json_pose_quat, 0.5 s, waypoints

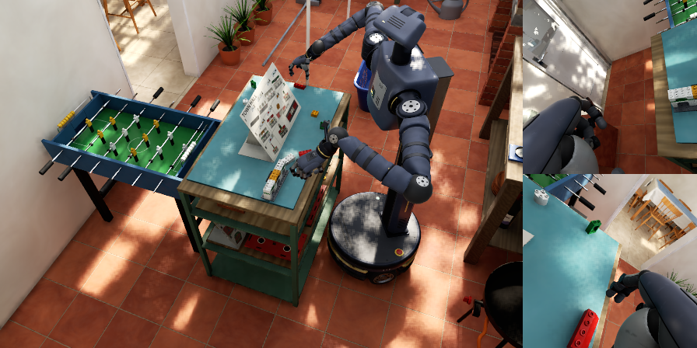R 333 -589 974, 0 0 -100, 80 -60 0, 75, tips 15 1 125, 24 92 125, 6 92 125, -10 40 66, -22 39 59. L 477 300 1183, 0 0 -100, -100 0 0, 35, tips 15 -12 111, 15 -81 112, 6 -43 74, -10 -40 66, -21 -39 59. Base. Camera 702 1341 2437, -3 -65 -76, -99 13 -7
{"right": {"position": [0.333, -0.589, 0.974], "rotation": [0.001, -0.894, -0.448, 0.001], "gripper": 0.075, "thumb": [0.015, 0.001, 0.125], "index": [0.024, 0.092, 0.125], "middle": [0.006, 0.092, 0.125], "ring": [-0.010, 0.040, 0.066], "little": [-0.022, 0.039, 0.059]}, "left": {"position": [0.477, 0.300, 1.183], "rotation": [0.002, 0.708, -0.706, -0.001], "gripper": 0.035, "thumb": [0.015, -0.012, 0.111], "index": [0.015, -0.081, 0.112], "middle": [0.006, -0.043, 0.074], "ring": [-0.010, -0.040, 0.066], "little": [-0.021, -0.039, 0.059]}, "base": [0.000, 0.000, 0.000]}

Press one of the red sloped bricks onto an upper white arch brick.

{"right": {"position": [0.334, -0.589, 0.936], "rotation": [0.000, -0.895, -0.447, 0.001], "gripper": 0.076, "thumb": [0.015, 0.001, 0.124], "little": [-0.021, 0.039, 0.059]}, "left": {"position": [0.477, 0.300, 1.184], "gripper": 0.036, "middle": [0.006, -0.043, 0.073], "little": [-0.021, -0.039, 0.060]}}
